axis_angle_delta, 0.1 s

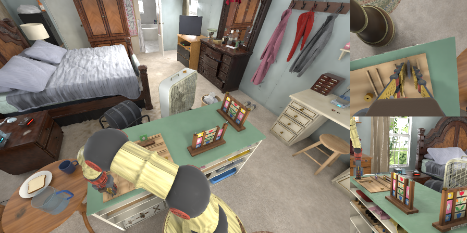R 510 273 29, 0 -1 -100, 45 89 -1, 20. Base. Camera 42 144 953, 56 -46 -69, -63 -78 0

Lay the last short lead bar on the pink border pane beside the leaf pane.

position: 0.0 0.0 0.0; rotation: 0.35 -0.93 0.09 0.1; gripper: 0.0
base: 0.0 0.0 0.0
